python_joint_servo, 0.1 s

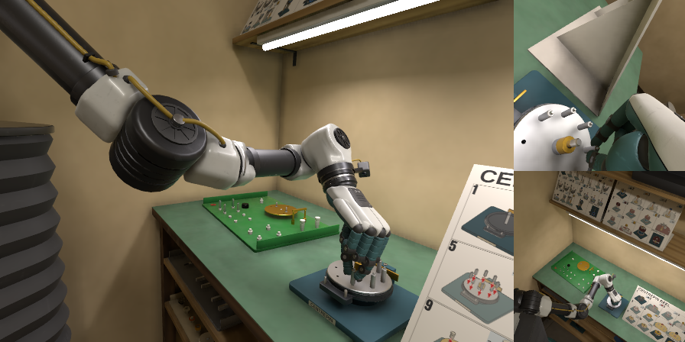R joints 16 40 63 4 -103 96, 307 -633 77, -17 10 -98, -50 -87 0, 0, tips 15 36 124, 16 55 126, 7 44 65, -10 42 57, -22 41 52. Torso joints 426. Base. Camera -162 -671 323, 88 43 -19, 44 -90 4
arm.servo_j([0.287, 0.704, 1.107, 0.069, -1.803, 1.683])
arm.gripper.move(0.000)
arm.move_thumb(0.015, 0.036, 0.124)
arm.move_index(0.016, 0.055, 0.126)
arm.move_middle(0.007, 0.044, 0.065)
arm.move_ring(-0.010, 0.042, 0.057)
arm.move_little(-0.022, 0.041, 0.052)
torso.move(0.426)
base.move(0.000, 0.000, 0.000)

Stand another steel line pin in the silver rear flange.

arm.servo_j([0.293, 0.696, 1.088, 0.060, -1.787, 1.683])
arm.move_thumb(0.016, 0.042, 0.123)
arm.move_index(0.017, 0.047, 0.123)
arm.move_middle(0.006, 0.044, 0.065)
arm.move_little(-0.021, 0.041, 0.052)
